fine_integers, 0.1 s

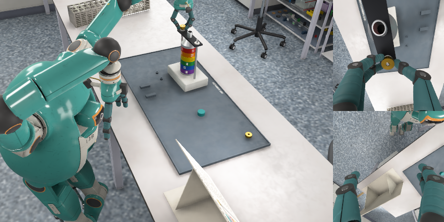R 319 -191 367, 0 0 -100, 1 100 0, 126, tips 0 -75 146, 12 74 147, -12 74 147. L 396 605 276, 0 1 -100, -92 -40 0, 19, tips 0 19 145, 12 -17 147, -12 -17 147. Base. Camera 630 -973 1108, -14 74 -65, 98 20 1
31921,-19115,36719,88,31370,-9,12610,0,-7490,14558,1151,7364,14674,-1151,7364,14674,39572,60484,27621,-26234,17182,50,1890,0,1878,14501,1151,-1711,14658,-1151,-1734,14657,0,0,0

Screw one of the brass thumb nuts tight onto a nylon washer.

31915,-19144,36682,90,31376,-4,12610,0,-7487,14560,1151,7360,14675,-1152,7360,14675,39572,60484,27821,-27099,15786,54,2190,0,2078,14500,1151,-2011,14658,-1152,-2034,14657,-2,-7,-1
